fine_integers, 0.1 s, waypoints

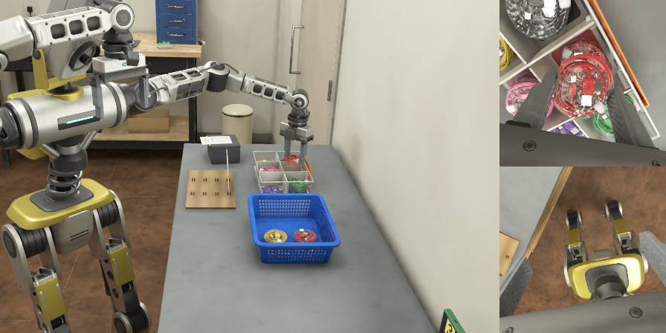R 278 22 419, 0 0 -100, 0 -100 0, 110. L 266 709 94, 0 0 -100, 100 7 0, 52. Base. Camera 1290 -627 805, -62 67 -41, 72 69 4
27810,2213,41944,-31404,7,-10,11000,26630,70909,9351,-21368,-23006,61,5220,0,0,0

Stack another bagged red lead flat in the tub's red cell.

27862,2201,41977,-31408,3,-9,11000,26607,70778,4141,-21247,-23097,-27,5205,-65,3,0
